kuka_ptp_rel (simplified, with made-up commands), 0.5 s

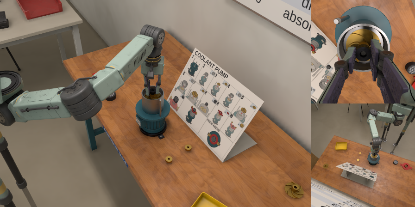R joints 53 114 -86 90 -66 93 156, 753 -40 971, 0 0 -100, -89 46 0, 24. Torso joints 613. Base. Camera 390 -959 1809, 28 68 -68, 93 -38 0

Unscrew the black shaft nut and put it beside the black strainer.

PTP_REL {A1 -0.58, A2 -4.05, A3 3.85, A4 -0.23, A5 -3.89, A6 3.73, A7 -41.12}
GRIP(14.6)
